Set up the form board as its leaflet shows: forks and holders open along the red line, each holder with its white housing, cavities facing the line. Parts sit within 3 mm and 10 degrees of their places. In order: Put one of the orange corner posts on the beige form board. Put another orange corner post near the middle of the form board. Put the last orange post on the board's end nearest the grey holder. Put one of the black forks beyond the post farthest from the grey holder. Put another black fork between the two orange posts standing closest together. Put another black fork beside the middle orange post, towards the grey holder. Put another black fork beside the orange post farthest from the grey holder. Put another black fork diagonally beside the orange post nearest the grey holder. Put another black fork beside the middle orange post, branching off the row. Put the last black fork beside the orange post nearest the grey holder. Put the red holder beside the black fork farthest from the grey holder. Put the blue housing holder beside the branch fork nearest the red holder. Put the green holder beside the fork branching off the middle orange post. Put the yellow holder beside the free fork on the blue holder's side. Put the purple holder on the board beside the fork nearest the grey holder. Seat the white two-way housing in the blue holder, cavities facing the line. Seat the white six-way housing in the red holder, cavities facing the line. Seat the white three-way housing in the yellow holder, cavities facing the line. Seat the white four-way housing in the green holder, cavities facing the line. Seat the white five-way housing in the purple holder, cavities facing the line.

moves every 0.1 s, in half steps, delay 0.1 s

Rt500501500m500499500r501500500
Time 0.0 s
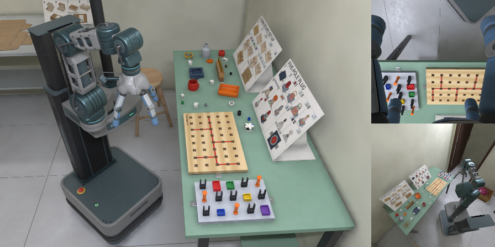C541 R461678469500600500565500576160t500407658i593500658m500593658r407500658e404632509

Rt500506500m500499499r501500499
Rt500528507m500484505r516500505
Rt500528506m500484505r516500505
Rt500528503m500484504r516500504
Rt500521500m500484503r516500503
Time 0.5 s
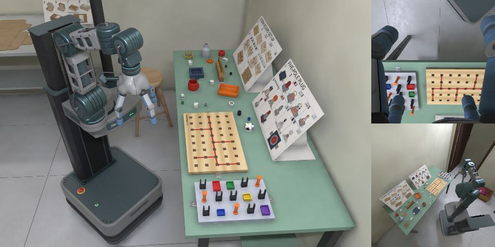C541 R461678469500600500565500576134t500430663i593500658m500582661r418500661e404632509

Rt500517498m500484502r516500502
Rt500514497m500484502r516500502
Rt500511496m500486501r516500501
Rt500509496m500489500r516500500
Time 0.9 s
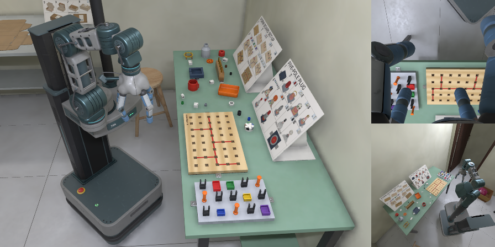C541 R461678469500600500565500576091t500454662i593500658m500564664r436500664e404632509

Rt500506497m500492499r516500499
Rm500494499r516500499
Rm500495499r516500498
Rm500495499r516500497
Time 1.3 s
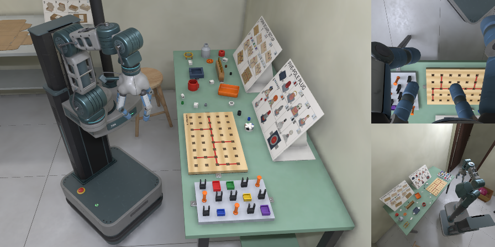C541 R461678469500600500565500576070t500463658i593500658m500552664r455500664e404632509

R500498500m500495498r516500496
R500488500m500496498r515500495e500488500
R500472500m500496498r515500495e500472500
R500458500m500495498r515500494e500460500
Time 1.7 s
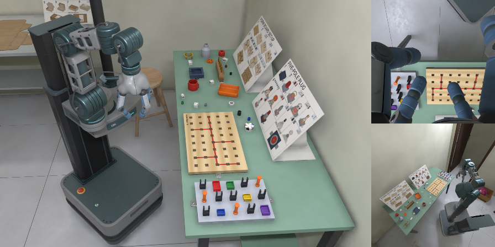C541 R461677469500600500565500576064t500463657i593500658m500546662r474500660e404631509

R500452500m500495498r514500493e503458499
R500452500m500495498r514500493e503458499
R500460500m500495498r513500492e500458500
R500476500m500496498r513500492e497464501
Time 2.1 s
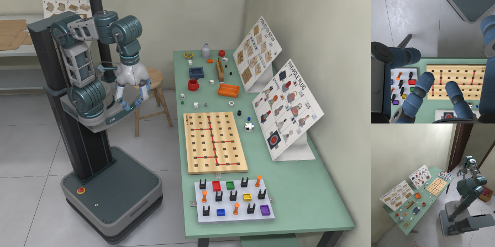C541 R461667469500600500565500576059t500463657i593500658m500541660r491500652e404622508

Rr512500491
Rr512500490
Rr511500490
Rr511500489
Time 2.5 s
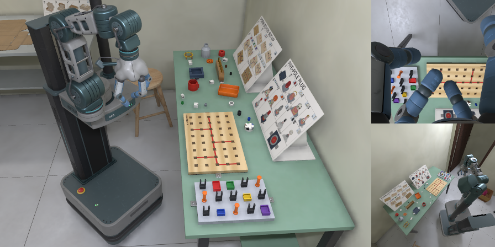C541 R461664469500600500565500576055t500463657i593500658m500537658r506500642e404618509

Rr510500489
Rr509500489
Rr507500490 B508500502
Rr504500492 B522500506
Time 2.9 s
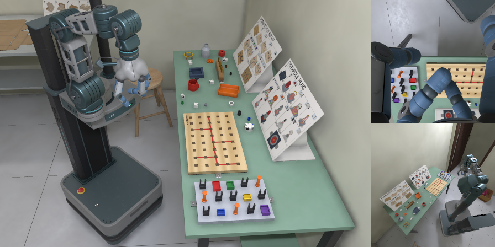C541 R461664469500600500565500576055t500463657i593500658m500537658r519500629e404618509

Rr503500493 B536500510
Rr502500494 B547501512
Rr501500494 B554501514
Rr501500495 B556501514
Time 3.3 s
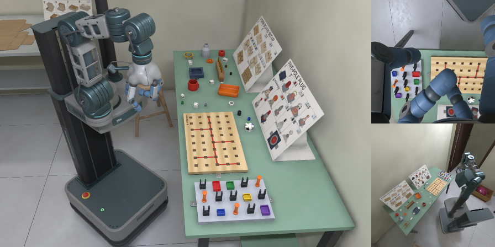C541 R475664462500600500563500578055t500463657i593500658m500537658r524500620e416618500

Rr501500495 B552501513
Rr500500495 B545500511
Rr500500495 B534500507
Rr500500495 B519500505
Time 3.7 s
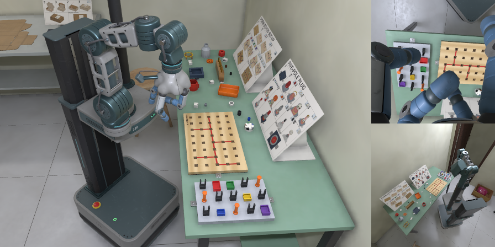C541 R497664451500600500560500580055t500463657i593500658m500537658r524500614e436618486

Rr500500495
Rr500500495
Rr500500495
Rr500500495
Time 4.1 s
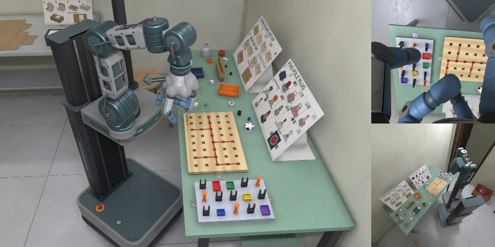C541 R501664449500600500559500581055t500463657i593500658m500537658r524500608e441618484

Rr500500495
Rr499500495
Rr499500495
hold
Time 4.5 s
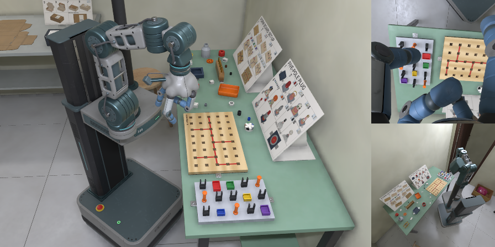C541 R501664449500600500559500581055t500463657i593500658m500537658r524500602e441618484

hold
Rt500512500i502500498m500494501
Rt500512501i485500505
Rt500512500i484500505m500494501
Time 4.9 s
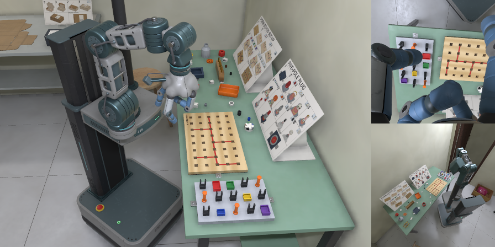C541 R501664449500600500559500581046t500469658i593500657m500534658r523500598e441618484

Ri484500505m500492500
Ri484500503m500491499
Ri484500503
Ri484500502
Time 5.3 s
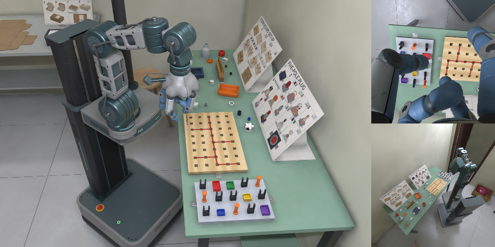C541 R501664449500600500559500581028t500478658i573500663m500525658r523500598e441618484

Ri484500501
Ri484500501m500499500
Ri484500500
Ri484500499
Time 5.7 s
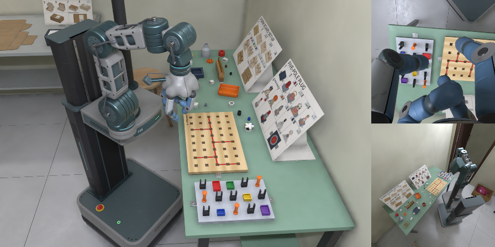C541 R501664449500600500559500581026t500478658i554500665m500523658r523500598e441618484

Ri484500498
Ri484500497
R503500499i484500497
R509504497500498500500i485500496
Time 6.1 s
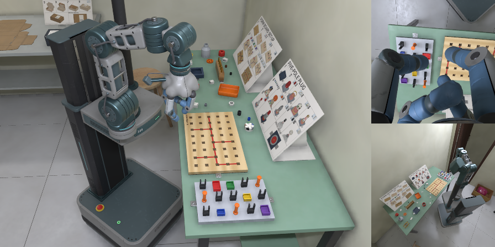C541 R501664449500600500559500581026t500478658i534500663m500522658r523500598e441618484

R525510494500492500500i485500495
R546516490500486500500i485500494
R566524486500482500500i485500494
R582536483500478500500i486500493
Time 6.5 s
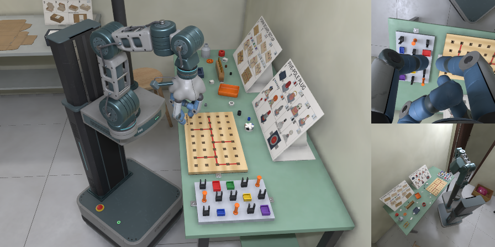C541 R508667447500600500553500585026t500478658i516500657m500522658r523500598e445618482

R595548481500474500500i486500492
R605560482498470499500i487500492
R614572485499466497500i487500491
R620582489499466497500i488500491
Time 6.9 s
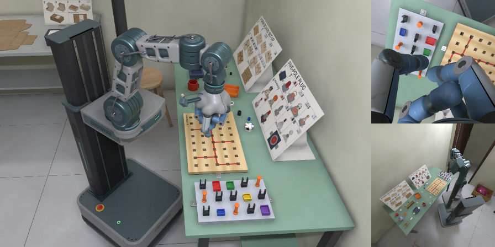C541 R529678443499600500535500594026t500478658i500500648m500522658r523500598e462620476

R620594495499464497500i489500490e604546473
R616602500499464497500i492500492e600556476
R608608506499464497500i493500493e595560485
R599610514499464497500i494500493e587562491
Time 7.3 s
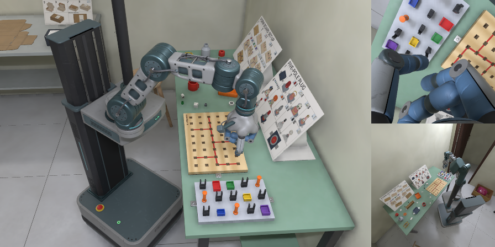C541 R553698442499600501509499600026t500478658i490500639m500522658r523500598e485630470

R587610518499466497500i495500493e577562496
R572602518499470497500i496500493e565560500
R560592518499476497500i496500493e553554505
R547578518499480497500i496500493e542546506
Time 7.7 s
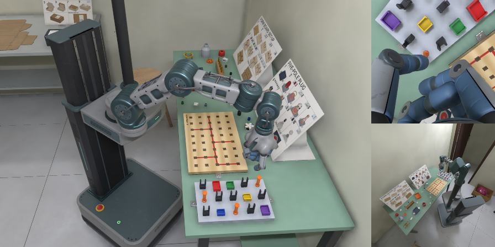C541 R571720446499600500486499599026t500478658i487500633m500522658r523500598e502643469

R533560515499484497500e528536505
R520540509499488497500
R511522506
hold
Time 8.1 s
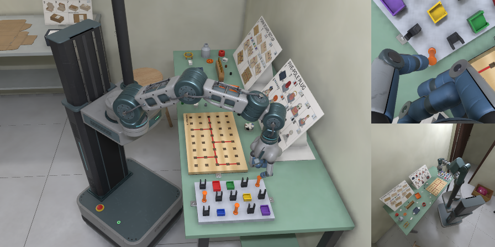C541 R577732448499600500475500597026t500478658i485500630m500522658r523500597e510652469

hold
hold
hold
R500506500501532498500
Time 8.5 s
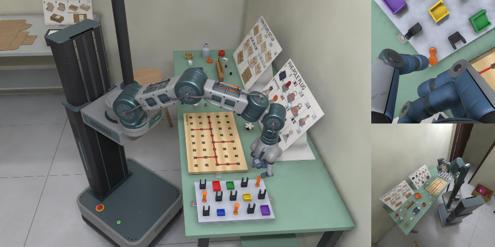C541 R577732448500600500475500597026t500478658i485500630m500522658r523500597e510652470

R500512500501566498500
R500520500500586500500
R502524501500592500500
R502526501500586500500
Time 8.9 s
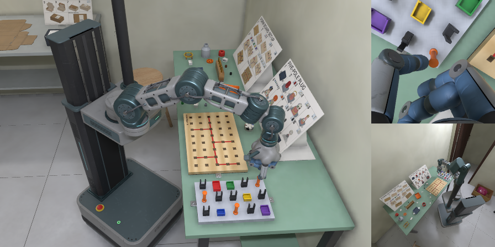C541 R577735448500600500523500597026t500478658i485500630m500522658r523500597e510652470

R500528500500574500500
R499530502500548500500
R500530500500524500500
R500524500
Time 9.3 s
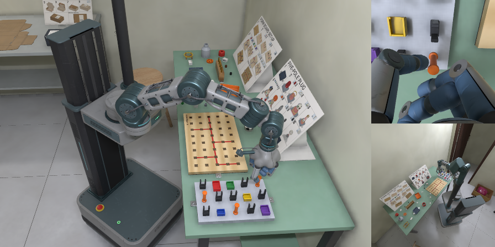C541 R578741449500600500564500577026t500478658i485500630m500522658r523500597e512653470

R500518500
hold
hold
hold
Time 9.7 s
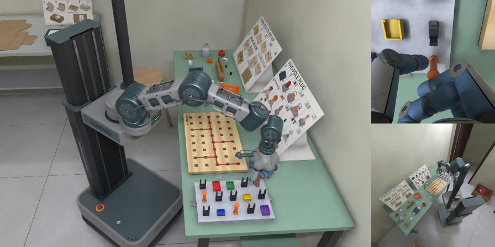C541 R577745449500600500565500576026t500478658i485500630m500522658r523500597e513654470

R500500500t500508500m500494500
hold
Rm500494500
Rm500495500
Rt500501500
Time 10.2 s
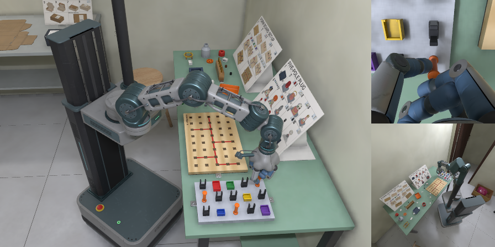C541 R578745449500600500565500576012t500485658i485500630m500517658r523500597e513654470

hold
Rm500497499
Rt500502499m500496498
Rt500503498m500495497
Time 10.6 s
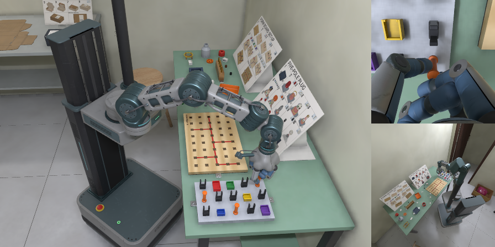C541 R578745449500600500565500576010t500485658i485500630m500515658r523500597e513654470

Rt500504498m500494497
Rt500504498
Rt500504499
hold
R499490502
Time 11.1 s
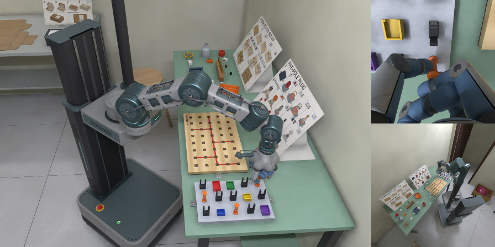C541 R578745449500600500565500576009t500486658i485500630m500514657r523500597e513654470

R497470503
R489460520e479478508
R476468547
R460480575
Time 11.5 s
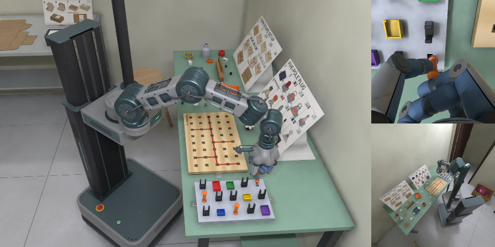C541 R576739452500600500565500576009t500487658i485500630m500514658r523500597e511652471

R448488599
R440494611
R438496617
R438498617
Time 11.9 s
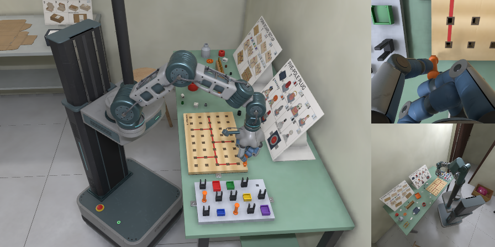C541 R565737473501600499565500576009t500487658i485500630m500514658r523500597e501641479

R438500617
R438500617
R440500617
R441500615
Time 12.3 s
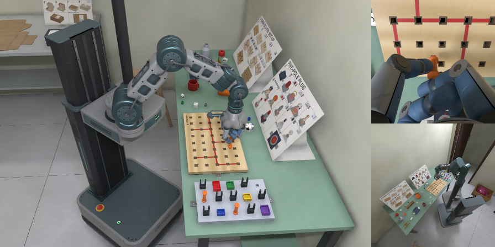C541 R552737498501600499565500576009t500487658i485500630m500514658r523500597e492633489

R441502615e470490541
R443504608e475496538
R450508593e484492535
R463512574
